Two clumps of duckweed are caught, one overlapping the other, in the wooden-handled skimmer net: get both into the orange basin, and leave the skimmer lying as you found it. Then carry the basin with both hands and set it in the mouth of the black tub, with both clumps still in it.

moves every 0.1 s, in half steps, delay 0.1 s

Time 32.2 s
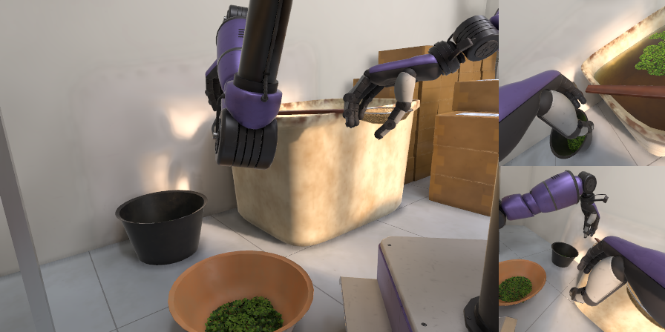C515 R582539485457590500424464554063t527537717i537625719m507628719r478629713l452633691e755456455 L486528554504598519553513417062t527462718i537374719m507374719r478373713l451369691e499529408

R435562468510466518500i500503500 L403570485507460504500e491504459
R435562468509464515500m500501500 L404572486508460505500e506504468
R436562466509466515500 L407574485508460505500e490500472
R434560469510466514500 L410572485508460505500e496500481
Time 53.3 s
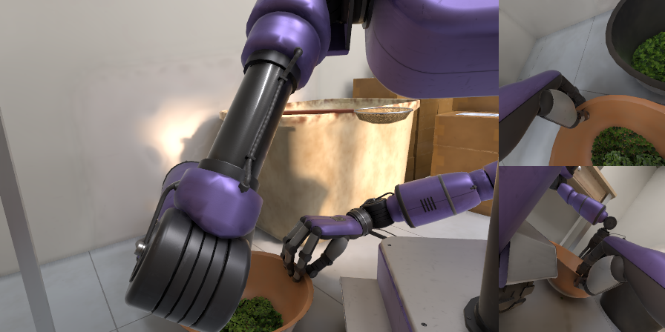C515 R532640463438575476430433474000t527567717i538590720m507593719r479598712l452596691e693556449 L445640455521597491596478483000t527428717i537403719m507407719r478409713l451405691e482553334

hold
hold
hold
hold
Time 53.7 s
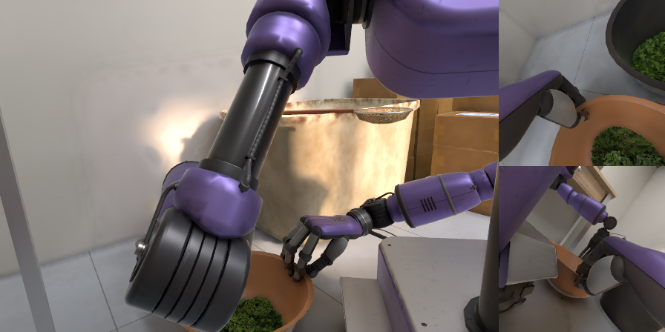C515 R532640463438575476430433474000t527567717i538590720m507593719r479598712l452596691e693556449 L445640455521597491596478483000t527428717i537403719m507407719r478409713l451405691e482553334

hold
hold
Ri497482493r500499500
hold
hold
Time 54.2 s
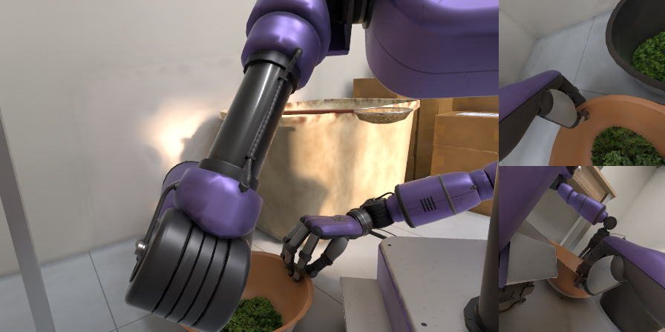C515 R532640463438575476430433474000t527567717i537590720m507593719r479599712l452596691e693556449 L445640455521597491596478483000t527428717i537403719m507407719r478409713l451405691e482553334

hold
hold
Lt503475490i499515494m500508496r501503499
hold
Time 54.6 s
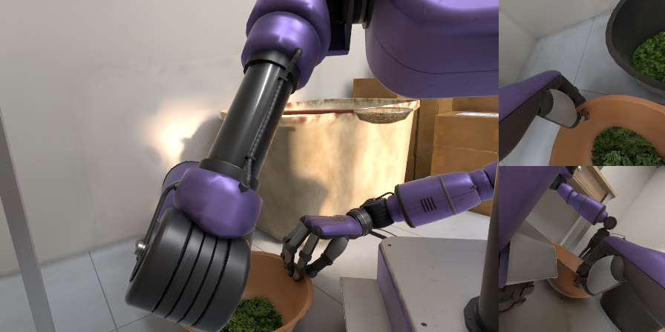C515 R532640463438575475430433474000t526567717i537590720m507593719r479599712l452596691e693556449 L445640455521597491596478483000t527428717i537403719m507407719r478409713l451405691e482553334

hold
Rt504528489r500498499l501498499
hold
hold
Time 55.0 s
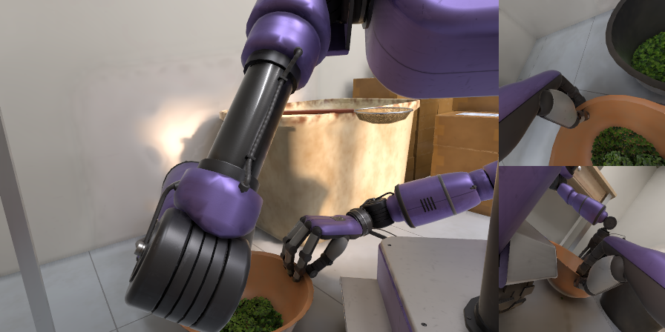C515 R532640463438575475430433474000t526567717i537590720m507593719r478598712l452596691e693556449 L445640455521597491596478483000t527428717i537404719m507407718r479410713l451405691e482553334

hold
hold
hold
Rr500499500l501499500
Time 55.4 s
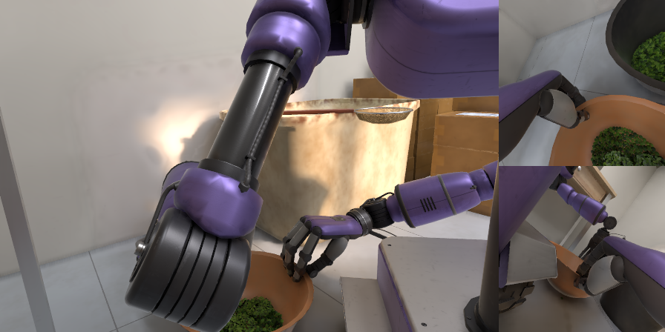C515 R532640463438575475430433474000t526567717i537590720m507593719r478598712l452596691e693556449 L445640455521597491596478483000t527428717i537404719m507407718r479410713l451405691e482553334

hold
hold
hold
hold
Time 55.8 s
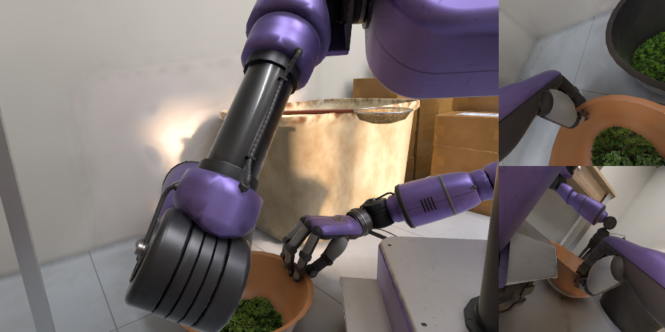C515 R532640463438575475430433474000t526567717i537590720m507593719r478599713l452596691e693556449 L445640455521597491596478483000t527428717i537404719m507407718r479410713l451405691e482553334

hold
hold
hold
hold
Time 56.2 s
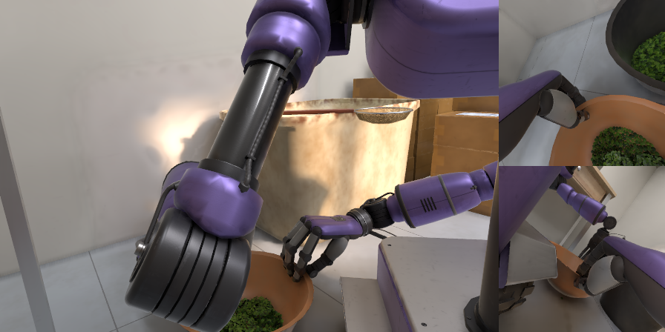C515 R532640463438575475430433474000t526567717i537590720m507593719r478599713l452596691e693556449 L445640455521597491596478483000t527428717i537404719m507407718r479410713l451405691e482553334

hold
R501492498 L498492499
R502484497 L499484497
R502468494e512506493 L500470496
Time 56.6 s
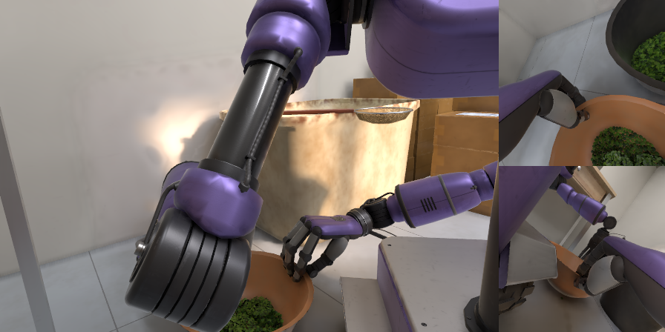C515 R532640463438575475430433474000t526567717i537590720m507593719r478599713l452596691e694556449 L445640455521597491596478483000t527428717i537404719m507407718r479410713l451405691e482553333

R504454491e523510491 L502458494500500500500
R507438485499502502500e539502499 L503440492500502500500
R508428484499504502500 L503430495500504500500
R506424483498504503500 L503430495500504500500e471486505
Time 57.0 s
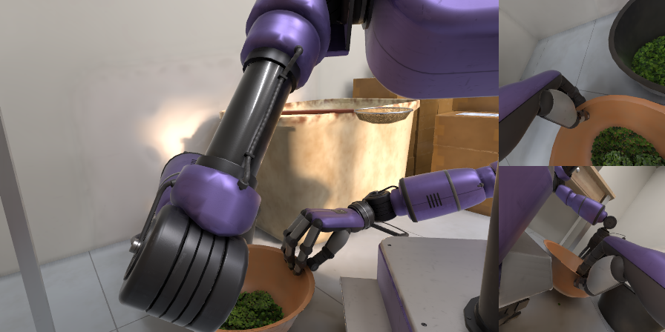C515 R532630460438575477429434475000t526567717i537589720m507593719r478599713l453596691e703554451 L446630454521597491596478482000t527428717i537404719m507407718r479410713l451405691e480550331

R506434483498504503500 L502438497500504500500
R506454487t505529489m500490495r500498499l499499500 L501456498498504499500
R504470491 L500470500
R502486497496500502500
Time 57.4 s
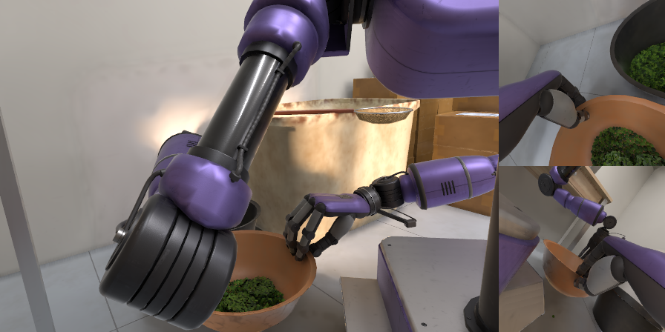C515 R533619458437575479429434477000t526567717i537590720m507593719r478598713l452596691e710551455 L446619454521597491595478479000t527428717i537404719m507407718r479410713l451405691e477547330

Lt504475491r500502499
L498498499
R500496500
hold
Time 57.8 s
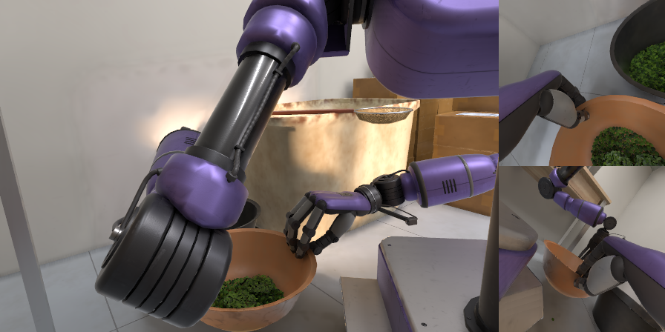C515 R534618457437574478429433477000t526567717i537589720m506593719r478598712l452596691e710551454 L447618453521597490595477479000t527428717i537404719m507407718r478410713l451405691e477547330

hold
hold
hold
hold
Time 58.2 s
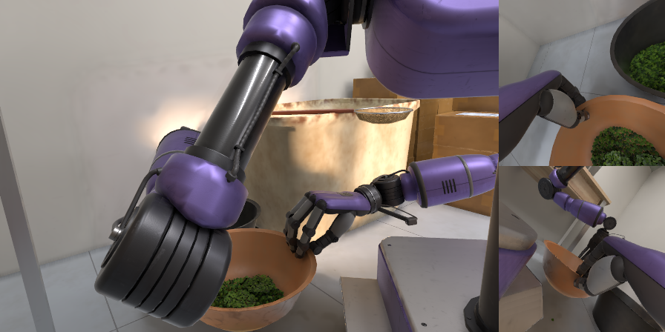C515 R533618457437574478429433477000t526567717i537589720m506593719r478598712l452596691e710551454 L447618453521597490595477479000t527428717i537404719m507407718r478410713l451405691e477547330

hold
hold
hold
hold
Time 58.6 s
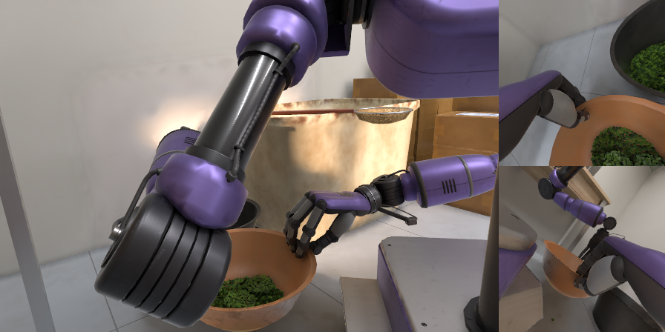C515 R533618457437574478429433477000t526567717i537589720m506593719r478598712l452596691e710551454 L447618453521597490595477479000t527428717i537404719m507407718r478410713l451405691e477547330

hold
hold
hold
hold
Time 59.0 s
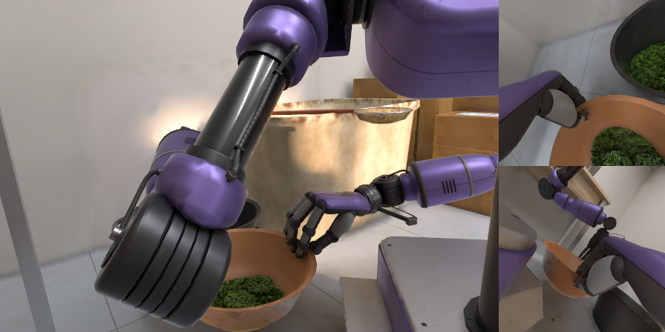C515 R533618457437574478429433477000t526567717i537589720m506593719r478598712l452596691e710551454 L447618453521597490595477479000t527428717i537404719m507407718r478410713l451405691e477547330

hold
R502488501 L500488504
R502474501500504500500i498481492r500499500l499498500 L499476509501502503500
R501454503500506500500 L499454521501506503500
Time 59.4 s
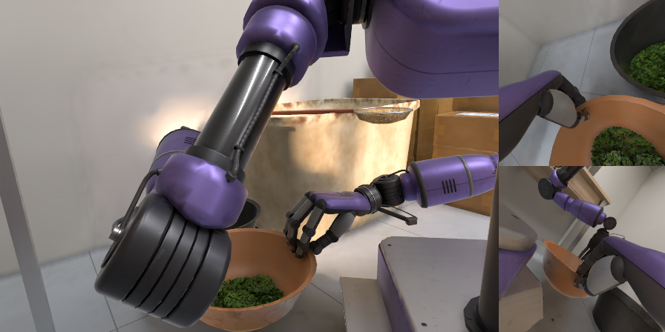C515 R534617458437574478429433477000t526567717i536589720m506593719r478598712l452596691e711550455 L447617454521597490595477479000t527428717i537404719m507407718r478410713l451405691e476548331

R501438506497508501500 L498438529500508500500
R501424513497510501500 L500424545500510500500e436506566
R504418517499512502500 L501418558500512500500e424506584
R506420523499516502500r500498500l500497499 L504420574500516500500
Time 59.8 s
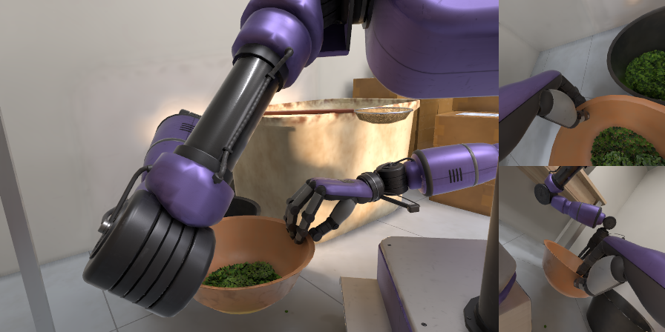C515 R534604460436575483427434482000t526567717i536589720m506593719r478598713l451595692e717541463 L447604461520597489594478473000t527428717i537404719m507407718r478410712l451405691e466548340

R508428529497516501500 L508428586498518499500
R508436536497518501500 L510436595498518499500
R506442539498518503500r500497499 L510442602500518500500
R502452544498518503500 L510450609502520501500e430492634
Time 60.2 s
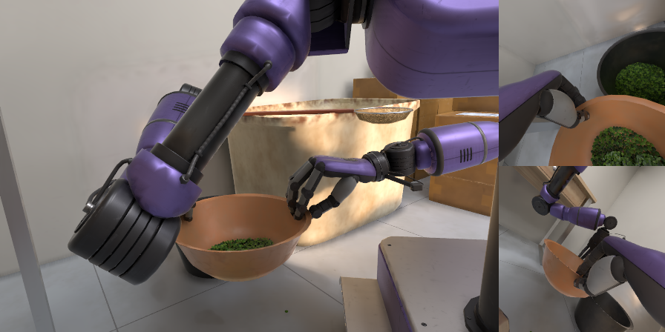C515 R535590467435575491425434492000t526567717i536589720m506593719r478598713l451595692e723529471 L449590479519597485590477462000t527428717i537404719m507407718r478410712l451405691e451550364

R499464549499518502500 L509460615503520499500e437486631
R494472553499520502500 L507470619503520499500e447486626
R490478553499520502500 L504478619504520500500e459484619
R484484554499520502500 L499482619507520500500e467480607
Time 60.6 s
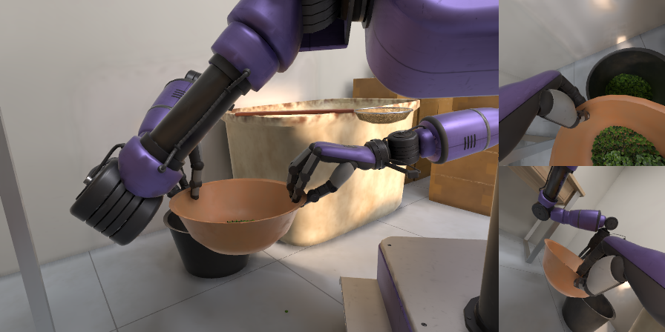C515 R534583478434575500425434503000t526567717i536589720m506593719r478597713l451594691e723521476 L451583503516597481583476450000t527428717i537404719m507407718r478410712l451405691e439546391

R480486556501520503500 L496484617508518498500
R473492556502518501500 L491488613508518498500
R468494558502518501500 L486492610509516501500
R460494558502518501500 L479492606511514502500
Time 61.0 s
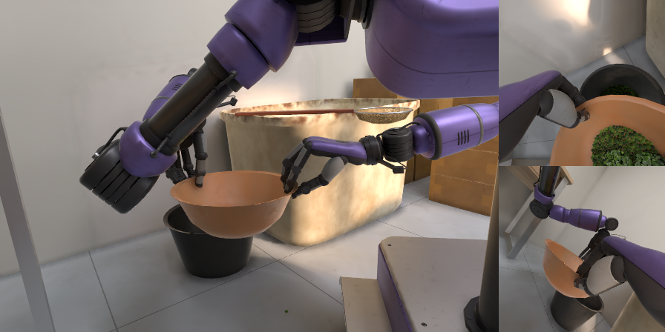C515 R529581491434575508426434512000t526567717i536589720m506593719r478597713l451594691e717519478 L450581527514596477575475439000t527428717i537404719m507407718r478410712l451405691e433540413

R457498556502518501500 L479494603512514500500
R452498552502516501500e450534485 L471496596512514500500
R448498547502516501500e446548477 L465498587512512500500
R443500544502516501500e441554469 L459500578512510500500
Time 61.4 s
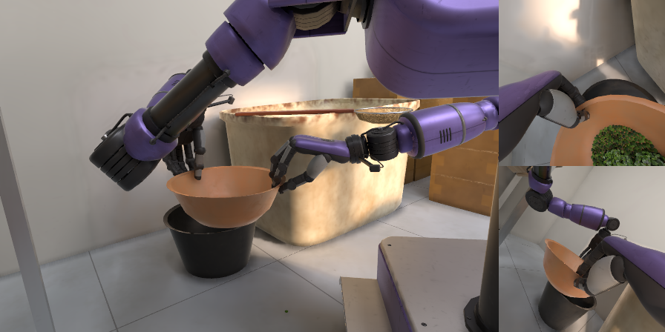C515 R520582504436575515427434520000t526567717i536589720m506593719r478597713l451593691e706520478 L445581548512596475568474431000t527428717i537404719m507407718r478410712l451405691e431534428

R441502540501514503500e437560464 L456502572512508500500
R445510538502512504500e441570455 L459510567511508502500
R454520534502512504500e447578446 L469518563511508502500
R468532532502512504500e454582442 L479532558511506502500
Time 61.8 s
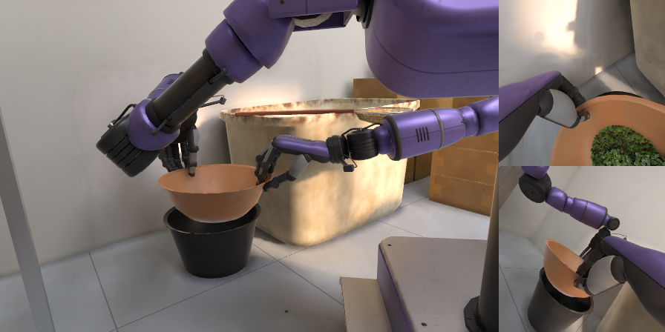C515 R508584513437576520429434525000t526567717i536589720m506592719r478597713l451593691e693527474 L436584563511596475562474426000t527428717i537404719m507407718r478411712l451405691e432530438

R477538528502512504500 L486538551511506502500
R485544524502510504500 L493544541
R488548518 L494546532509502504500
R494548513 L496546521
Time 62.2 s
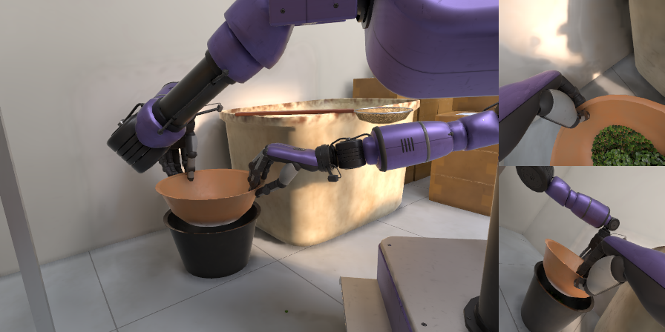C515 R503593520438575523430434528000t526567717i536589720m506592719r478597713l451594691e685536466 L434593573511596475558474423000t527428717i537404719m507408718r478411712l451405691e435532444

R497544508501504503500 L496544514
R501540503 L497540508
R500538500 L498536503
R501536498 L497532501
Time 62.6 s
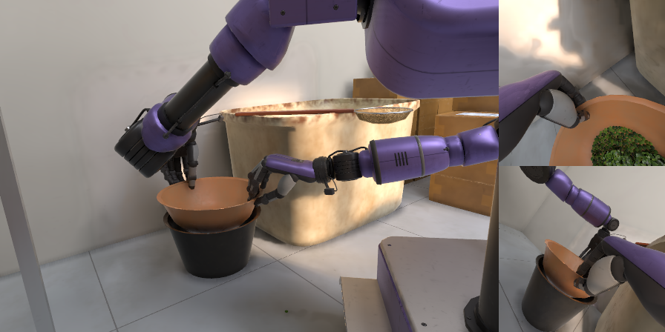C515 R502603522438575524431434528000t526567717i536589720m506592719r478597713l451594691e681544459 L433603576510597477558476422000t527428717i537404719m507408718r478410712l451405691e438535443

R502532497 L497528501
R500526496 L498526499
R500522496 L498522499
R502516494 L498514499
